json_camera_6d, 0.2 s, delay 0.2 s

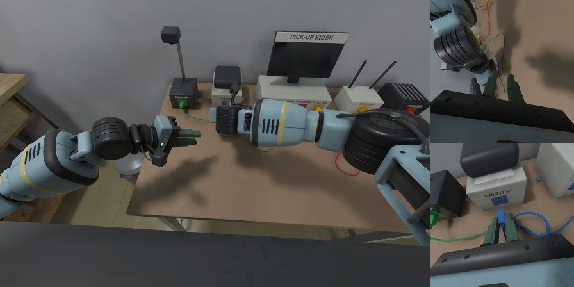R 41 -118 656, 3 -26 97, 100 3 -2, 15. L -61 -17 499, 77 -3 64, -45 68 58, 22. Base. Head 3 55. Camera 517, 0 -57 -82
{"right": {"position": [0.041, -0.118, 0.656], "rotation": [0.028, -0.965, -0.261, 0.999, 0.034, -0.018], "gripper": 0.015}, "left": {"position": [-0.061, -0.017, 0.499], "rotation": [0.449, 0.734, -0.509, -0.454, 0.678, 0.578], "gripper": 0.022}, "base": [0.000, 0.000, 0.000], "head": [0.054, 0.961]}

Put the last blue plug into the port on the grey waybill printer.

{"right": {"position": [0.041, -0.121, 0.658], "rotation": [0.031, -0.965, -0.261, 0.999, 0.038, -0.020], "gripper": 0.000}, "left": {"position": [-0.061, -0.017, 0.499], "rotation": [0.449, 0.734, -0.509, -0.454, 0.678, 0.578], "gripper": 0.022}, "base": [0.000, 0.000, 0.000], "head": [0.054, 0.961]}
